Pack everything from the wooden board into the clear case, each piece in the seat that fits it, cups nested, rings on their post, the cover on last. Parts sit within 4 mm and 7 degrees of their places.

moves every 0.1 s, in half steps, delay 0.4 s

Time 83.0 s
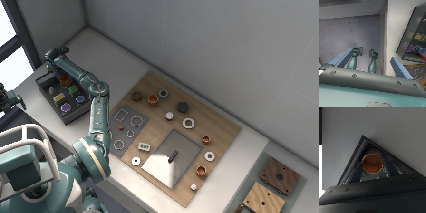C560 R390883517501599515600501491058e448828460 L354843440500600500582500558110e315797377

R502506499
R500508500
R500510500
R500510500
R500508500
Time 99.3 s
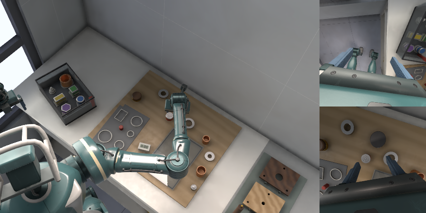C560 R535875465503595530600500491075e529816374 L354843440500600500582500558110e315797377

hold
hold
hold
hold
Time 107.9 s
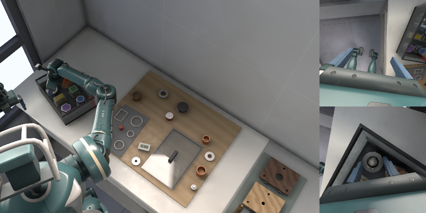C560 R373890503468595504510499600058e455833460 L354843440500600500582500558110e314796377

R500508500
hold
R500502500
hold
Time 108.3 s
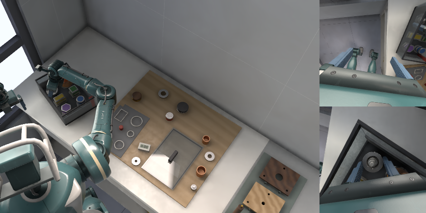C560 R373892503468595504510499600058e455834459 L354843440500600500582500558110e314796377

hold
R500502500500500500510
R500502500500500500504
hold
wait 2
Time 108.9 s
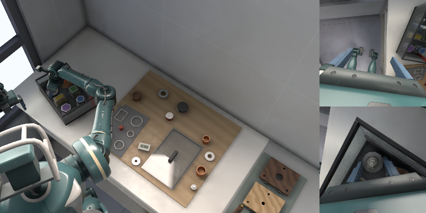C560 R373893503468595504510499600058e455835459 L354843440500600500582500558110e314796377

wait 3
R500486500
R500470500
R500446500
R500428500
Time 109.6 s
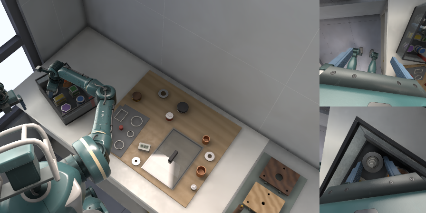C560 R373894503468595504510499600062e455835459 L354843440500600500582500558110e314796377

R503410501
R511406501499500498507
R546432499499500496500e534462501
R586464498498500494500
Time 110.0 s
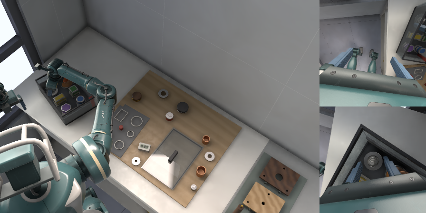C560 R373887503468595504510499600062e455832460 L354843440500600500582500558110e314796377

R605488498498500494500
R607500498498500494500
R609508497497498492500
R609508497499498492500
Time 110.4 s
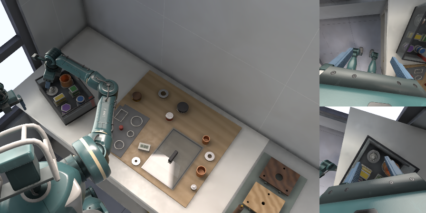C560 R378869503469595504510499600069e459824460 L354843440500600500582500558110e314797377

R609506497499500492500
R607506498497500492500
R605506498497500492500
R607508498499500492500e561488462
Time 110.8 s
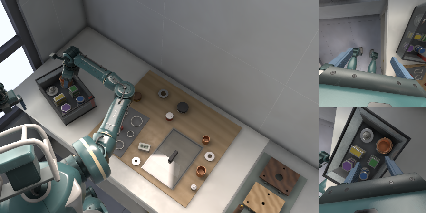C560 R401868503474596503509499600069e477824456 L354843440500600500582500558110e314797377

R607508498500500494500
R607506498498500494500
R607506498497500492500
R608506500499500492500
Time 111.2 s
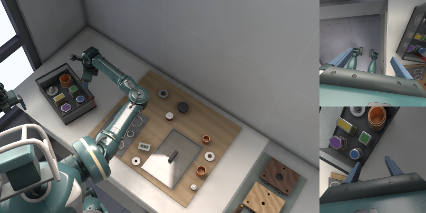C560 R425870503479598503509499600069e492823449 L354843440500600500582500558110e314797377

R605506498499500492500
R609506497499500492500
R609506499499500492500
R609506499499500492500
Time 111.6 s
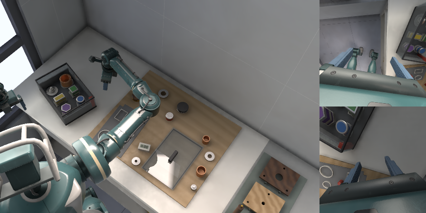C560 R449871503484599502509500600069e503821441 L354843440500600500582500558110e314796377

R607506498499500492500
R609506497499500492500
R609506497500500494500
R605508498500500494500
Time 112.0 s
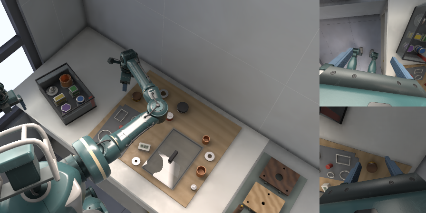C560 R472873503490599501509500600069e511820433 L354843440500600500582500558110e314796377

R601514500499502492500
R592520498497502492500
R565524499499500496500
R535526499
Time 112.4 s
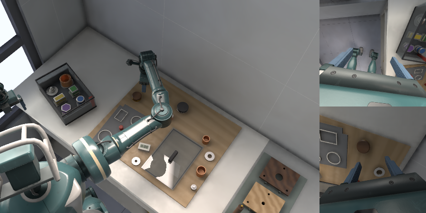C560 R496874503495600501509500600069e515819428 L354843440500600500582500558110e314796377

R515516499501500497500
hold
hold
hold
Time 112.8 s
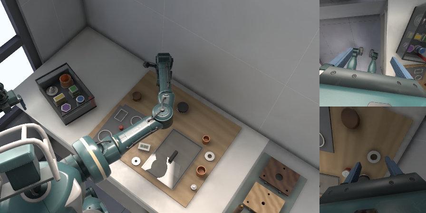C560 R515879503499600499510501600069e515819427 L354843440500600500582500558110e314796377

hold
hold
hold
hold
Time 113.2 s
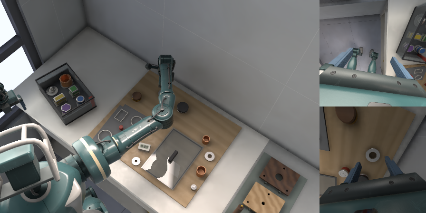C560 R517881503500600500510500600069e516819427 L354843440500600500582500558110e314796377

hold
R500510500
R500524500
R500540500
R498546501
R498542501
R501532502
R500524500
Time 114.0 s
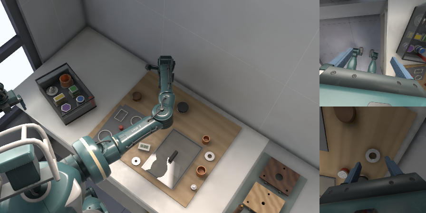C560 R517883503500600500510500600069e515819427 L354843440500600500582500558110e314796377

R500518500
R500510500
hold
hold
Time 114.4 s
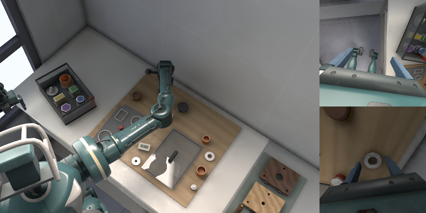C560 R516892503499600500509500600069e514820429 L354843440500600500582500558110e314796377

R500500500500500500479
hold
hold
hold
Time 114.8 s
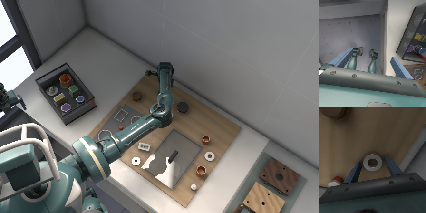C560 R516895503499600500510500600069e514820430 L354843440500600500582500558110e314796377

hold
hold
hold
hold
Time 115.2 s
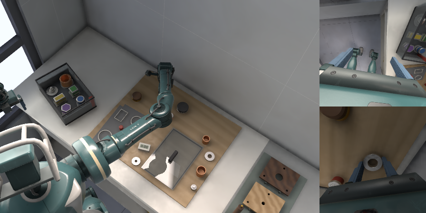C560 R516895503499600500510500600052e514820430 L354843440500600500582500558110e314796377

R498482501
R494464500
R468450500
R439446501500498500500
R414456502
R399470502498498501500
R389478504
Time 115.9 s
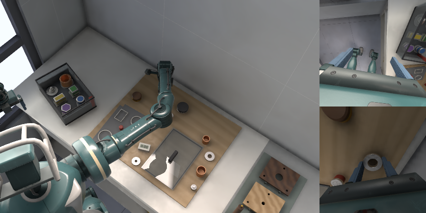C560 R516891503499600500509500600052e514820429 L354843440500600500582500558110e314796377

R389482504500498500500
R391484501500498500500
R392484500
R391484503499498503500e469504538
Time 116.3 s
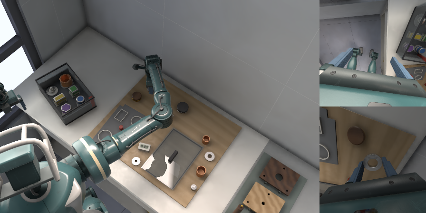C560 R499881503500600500508500600052e514819429 L354843440500600500582500558110e314796377

R394482504e463502540
R393482502500498500500e459502541
R393484502
R391482501500498500500
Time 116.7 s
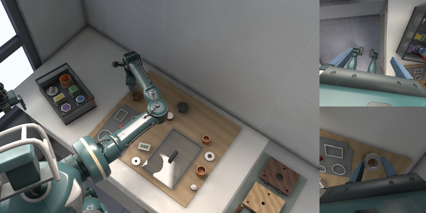C560 R478878503501600500507500600052e509821435 L354843440500600500582500558110e314796377

R391484501500496500500
R393484502
R393484502501498502500
R391482503501498502500e425494536
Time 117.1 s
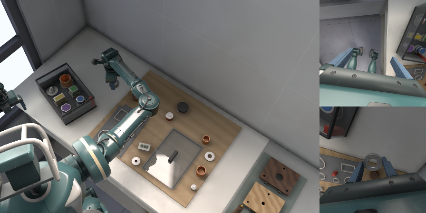C560 R452873503500600500506499600052e500822444 L354843440500600500582500558110e314796377

R391482503e417490534
R391482503500498500500e409492531
R393484502e409490524
R391482501501498502500
